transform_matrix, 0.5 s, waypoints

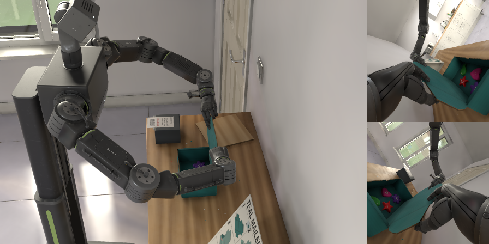R 546 -44 177, 11 53 -84, -36 81 46, 39, tips 12 3 105, 13 74 105, 5 36 62, -9 33 55, -18 33 50. L 509 176 176, 27 -46 -84, 9 89 -46, 25, tips 12 -12 106, 13 -64 107, 5 -37 61, -8 -34 54, -18 -33 49. Base. Camera 548 -1411 1397, -7 79 -60, 100 8 -2
right matrix: -0.925 -0.363 0.115 0.546 -0.254 0.812 0.525 -0.044 -0.284 0.457 -0.843 0.177; gripper: 0.039; thumb: 0.012 0.003 0.105; index: 0.013 0.074 0.105; middle: 0.005 0.036 0.062; ring: -0.009 0.033 0.055; little: -0.018 0.033 0.050
left matrix: -0.958 0.091 0.272 0.509 -0.047 0.886 -0.462 0.176 -0.283 -0.455 -0.844 0.176; gripper: 0.025; thumb: 0.012 -0.012 0.106; index: 0.013 -0.064 0.107; middle: 0.005 -0.037 0.061; ring: -0.008 -0.034 0.054; little: -0.018 -0.033 0.049
base: 0.000 0.000 0.000

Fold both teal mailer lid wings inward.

right matrix: -0.973 -0.106 0.204 0.534 0.014 0.858 0.514 -0.043 -0.230 0.503 -0.833 0.176; gripper: 0.004; thumb: 0.013 0.024 0.103; index: 0.014 0.054 0.103; middle: 0.005 0.036 0.059; ring: -0.009 0.033 0.052; little: -0.018 0.033 0.048
left matrix: -0.919 -0.165 0.358 0.497 -0.317 0.849 -0.423 0.172 -0.234 -0.502 -0.833 0.175; gripper: 0.008; thumb: 0.012 -0.021 0.104; index: 0.013 -0.058 0.105; middle: 0.005 -0.037 0.055; ring: -0.008 -0.034 0.051; little: -0.017 -0.033 0.046
